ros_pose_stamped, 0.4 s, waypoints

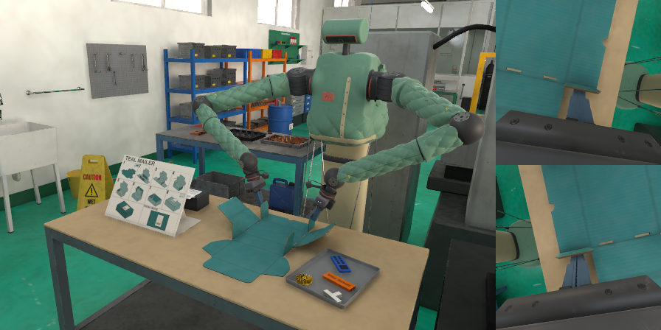R 579 -189 66, 1 35 -94, 100 -2 0, 0. L 584 80 65, -1 -34 -94, -100 2 0, 0. Base. Camera 2020 574 745, -83 -48 -29, -51 86 2
right_pose: {position: {x: 0.5791, y: -0.1893, z: 0.0656}, orientation: {x: -0.702, y: -0.689, z: -0.128, w: 0.126}}
right_gripper: {position: 0.0000}
left_pose: {position: {x: 0.5843, y: 0.0801, z: 0.0650}, orientation: {x: 0.689, y: -0.703, z: 0.121, w: 0.126}}
left_gripper: {position: 0.0000}
base: {forward: 0.0000, left: 0.0000, turn_left: 0.000}

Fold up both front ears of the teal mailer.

right_pose: {position: {x: 0.5783, y: -0.1879, z: 0.0660}, orientation: {x: -0.702, y: -0.689, z: -0.129, w: 0.126}}
right_gripper: {position: 0.0050}
left_pose: {position: {x: 0.5844, y: 0.0784, z: 0.0660}, orientation: {x: 0.689, y: -0.703, z: 0.122, w: 0.126}}
left_gripper: {position: 0.0003}
